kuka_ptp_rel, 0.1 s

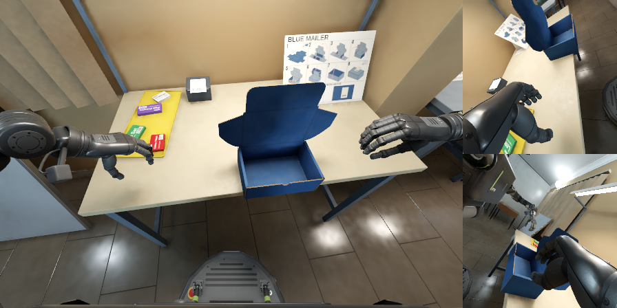R joints 23 63 2 86 134 -98 -70, 377 -360 982, -1 57 -82, 8 82 57, 24, tips 15 27 125, 21 66 125, 4 66 126, -13 67 122, -27 69 109. L joints 52 84 -49 127 92 -55 -11, 371 271 918, 0 0 -100, -64 77 0, 68, tips 15 -5 124, 21 -88 125, 4 -88 125, -13 -88 122, -27 -88 110. Torso joints 255. Base. Head 0 49. Camera 103 -1 1336, 60 0 -80, 0 -100 0

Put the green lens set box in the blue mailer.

R: PTP_REL {A1 -0.16, A2 0.05, A3 0.14, A4 -0.01, A5 0.07, A6 -0.04, A7 -0.08}
R: GRIP(24.0)
L: PTP_REL {A1 0.03, A2 0.02, A3 0.02, A4 0.15, A5 -0.09, A6 -0.03, A7 0.16}
SET_base({forward 7.9, left 25.3, turn_left -1.33})
